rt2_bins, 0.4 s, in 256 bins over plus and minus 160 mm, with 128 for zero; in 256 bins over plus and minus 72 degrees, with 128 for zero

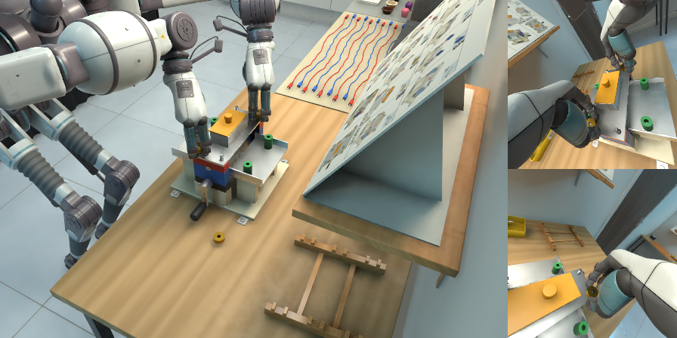R 666 -94 974, 1 2 -100, 61 -79 -1, 18, tips 18 40 152, 35 79 155, 7 77 153. L 725 92 974, -1 1 -100, -61 79 1, 17, tips 24 -42 152, 35 -76 154, 8 -82 154. Base. Camera 1121 -716 1607, -32 65 -68, 89 45 1

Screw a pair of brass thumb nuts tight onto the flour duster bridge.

0 128 128 129 128 129 161 209 128 125 128 128 131 128 128 131 128 127 128 129 129 128 156 207 128 131 128 128 125 128 129 124 128 128 128 128
